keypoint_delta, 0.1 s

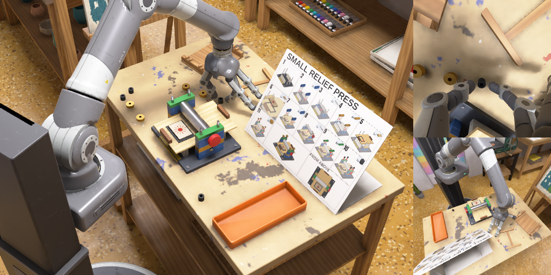R 45 1272 1469, 0 100 0, 93 0 -36, 26, tips 0 -26 176, 30 124 157, 0 24 178, -30 122 160. Base. Camera 1305, 0 71 71, 100 0 0

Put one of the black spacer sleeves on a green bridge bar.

R500508499509500499494500504t500505500i500501500m500495500r500504497 B500500500
